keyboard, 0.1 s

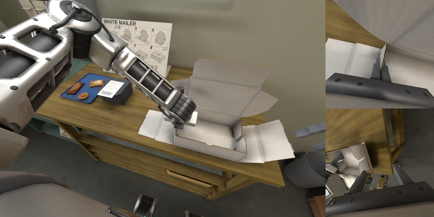R 430 330 174, -45 88 13, 85 47 -24, 73. L 75 430 319, 12 88 46, 97 0 -25, 2. Base. Head 17 48. Camera 454, 0 74 67, 100 0 0

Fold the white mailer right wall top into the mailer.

R> d4 f11 s1 i1 j4 x23 L> x2
